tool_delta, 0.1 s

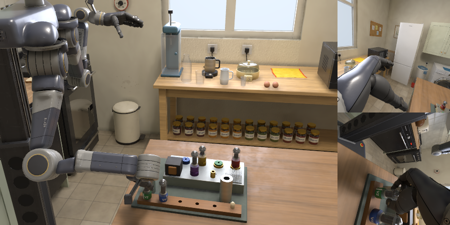R -92 718 943, 35 83 44, -78 0 62, 14, tips 15 25 124, 16 64 125, 6 44 69, -10 40 61, -21 39 55. L -175 286 1518, 67 55 -50, -73 38 -57, 96, tips 15 12 123, 21 -106 124, 4 -106 125, -13 -107 122, -28 -104 102. Base. Camera 797, -1 42 91, 100 2 0

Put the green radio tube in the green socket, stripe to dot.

R488500483502500504486t501511498i501489497m500500497r500501497l500500498 L500500500 B500500500
